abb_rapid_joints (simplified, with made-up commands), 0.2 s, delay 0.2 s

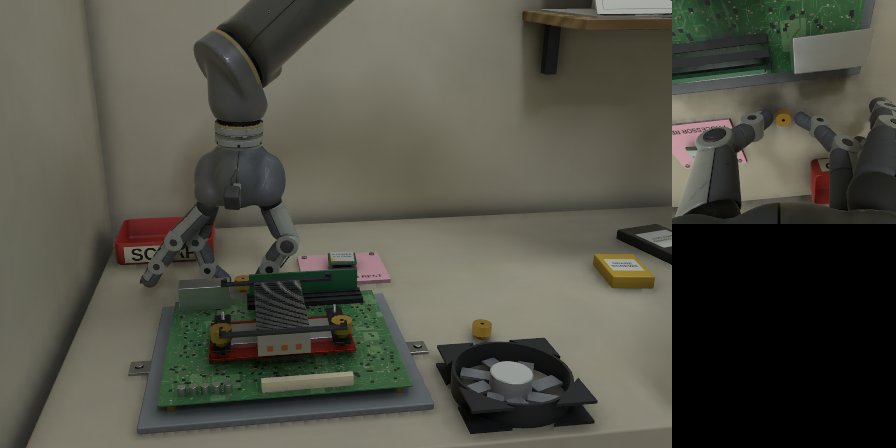R joints -13 58 -14 69 -2 61 -51, 756 59 26, 4 0 -100, 86 51 3, 28, tips 0 -27 176, 30 114 166, 0 25 178, -30 113 167. Torso joints 764. Base. Camera 202 707 398, 50 -80 -34, -85 -53 0
MoveAbsJ [-12.7,58.4,-13.8,68.9,-1.8,60.8,-50.5], v10, fine, tool0;
g_MoveTo 28.2;
Set_thumb [0.0,-27.0,175.6];
Set_index [30.3,113.6,165.7];
Set_middle [0.0,24.6,177.7];
Set_ring [-30.3,112.7,166.9];
Set_torso [764.0];
Set_base [0.0,0.0,0.0];

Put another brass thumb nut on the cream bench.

MoveAbsJ [-12.8,58.1,-13.8,68.9,-2.0,61.1,-50.6], v20, fine, tool0;
g_MoveTo 30.3;
Set_thumb [0.0,-28.0,176.2];
Set_index [30.3,123.8,157.2];
Set_middle [0.0,25.3,178.3];
Set_ring [-30.3,120.4,160.4];
Set_base [-0.1,0.0,0.0];
